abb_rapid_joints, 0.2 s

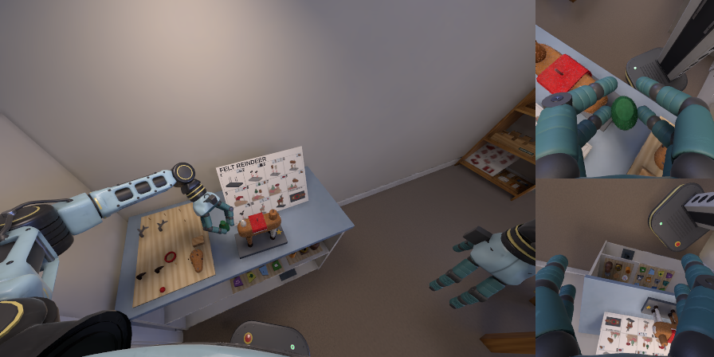R joints 121 108 -115 136 -92 100 75, 302 -380 377, 0 1 -100, -71 71 1, 112, tips 19 -66 131, 19 66 131, -19 66 131, -19 -66 131. L joints 53 59 -74 90 116 -76 -8, 402 196 241, -31 -61 -73, -90 44 1, 17, tips 19 19 129, 19 -15 129, -19 -22 130, -19 21 130. Torso joints 860. Base. Camera 131 11 799, 67 10 -73, 14 -99 0
T_ROB_R: MoveAbsJ [120.9,107.7,-114.7,135.6,-92.4,99.7,74.7], vmax, fine, tool0;
T_ROB_R: g_MoveTo 111.7;
T_ROB_R: Set_thumb [18.6,-65.9,131.1];
T_ROB_R: Set_index [18.6,65.8,131.2];
T_ROB_R: Set_middle [-18.6,65.8,131.2];
T_ROB_R: Set_ring [-18.6,-65.7,131.2];
T_ROB_L: MoveAbsJ [52.8,58.9,-73.7,89.7,116.2,-75.9,-7.8], vmax, fine, tool0;
T_ROB_L: g_MoveTo 17.4;
T_ROB_L: Set_thumb [18.6,18.6,129.0];
T_ROB_L: Set_index [18.6,-15.0,128.7];
T_ROB_L: Set_middle [-18.6,-21.6,130.0];
T_ROB_L: Set_ring [-18.6,21.1,130.2];
Set_torso [859.6];
Set_base [0.0,0.0,0.0];

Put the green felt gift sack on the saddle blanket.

T_ROB_R: Set_thumb [18.6,-65.8,131.2];
T_ROB_R: Set_index [18.6,65.7,131.2];
T_ROB_R: Set_middle [-18.6,65.7,131.2];
T_ROB_L: MoveAbsJ [53.4,60.9,-72.1,101.2,112.1,-57.2,19.4], vmax, fine, tool0;
T_ROB_L: Set_thumb [18.6,18.5,129.0];
T_ROB_L: Set_index [18.6,-15.0,128.0];
T_ROB_L: Set_middle [-18.6,-15.3,128.2];
T_ROB_L: Set_ring [-18.6,15.3,128.2];
